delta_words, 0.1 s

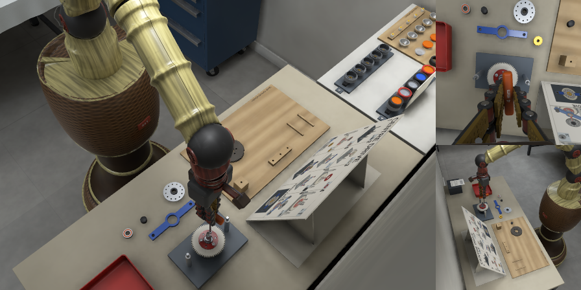R -7 837 377, 0 100 -1, 61 1 80, 15. Base. Camera 1039, 1 83 56, 100 -1 0

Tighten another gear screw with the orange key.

R up 4 ccw 5 close 15 B500500500
